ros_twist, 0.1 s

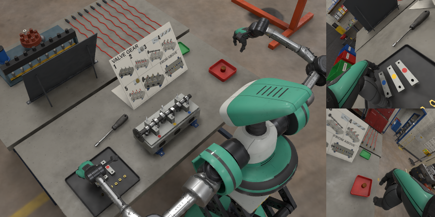R 472 -399 250, 0 0 -100, 97 -25 0, 23, tips 15 21 125, 15 73 125, 6 44 74, -10 40 66, -21 39 59. L 461 532 43, 0 -1 -100, -100 -5 0, 67, tips 15 9 123, 15 -103 124, 7 -44 74, -10 -41 67, -21 -39 60. Base. Camera -263 698 1404, 47 -38 -80, -65 -76 -2

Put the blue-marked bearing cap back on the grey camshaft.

right_twist: {linear: {x: 0.000, y: 0.000, z: 0.000}, angular: {x: 0.00, y: 0.00, z: 0.00}}
right_gripper: {position: 0.023}
right_thumb: {thumb_x: 0.000, thumb_y: 0.000, thumb_z: 0.000}
right_index: {index_x: 0.000, index_y: 0.000, index_z: 0.000}
right_middle: {middle_x: 0.000, middle_y: 0.000, middle_z: 0.000}
right_ring: {ring_x: 0.000, ring_y: 0.000, ring_z: 0.000}
right_little: {little_x: 0.000, little_y: 0.000, little_z: 0.000}
left_twist: {linear: {x: 0.000, y: -0.002, z: -0.052}, angular: {x: 0.00, y: 0.00, z: 0.00}}
left_gripper: {position: 0.067}
left_thumb: {thumb_x: 0.000, thumb_y: 0.000, thumb_z: 0.000}
left_index: {index_x: 0.000, index_y: 0.000, index_z: 0.000}
left_middle: {middle_x: 0.000, middle_y: 0.000, middle_z: 0.000}
left_ring: {ring_x: 0.000, ring_y: 0.000, ring_z: 0.000}
left_little: {little_x: 0.000, little_y: 0.000, little_z: 0.000}
cmd_vel: {linear: {x: 0.000, y: 0.000}, angular: {z: 0.00}}
